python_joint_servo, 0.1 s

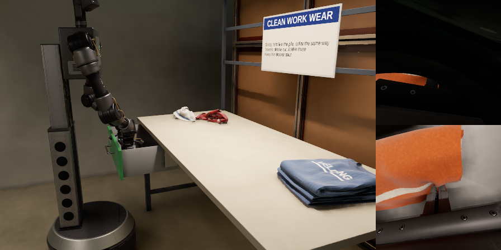R joints 17 5 -74 62 -33 -57 -88, 273 -26 634, 1 0 -100, 17 -99 0, 4. L joints -11 13 -36 81 -9 -64 -119, 233 164 634, 0 0 -100, -26 97 0, 4. Torso joints 888. Base. Camera 295 -1889 1340, 19 95 -24, 98 -19 -1
right.servo_j([0.297, 0.083, -1.286, 1.081, -0.584, -1.001, -1.528])
right.gripper.move(0.004)
left.servo_j([-0.192, 0.227, -0.625, 1.418, -0.159, -1.124, -2.078])
left.gripper.move(0.004)
torso.move(0.888)
base.move(0.000, 0.000, 0.000)

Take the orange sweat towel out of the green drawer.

right.servo_j([0.299, 0.083, -1.293, 1.078, -0.583, -0.997, -1.521])
right.gripper.move(0.000)
left.servo_j([-0.188, 0.226, -0.631, 1.413, -0.155, -1.122, -2.077])
left.gripper.move(0.000)
torso.move(0.913)
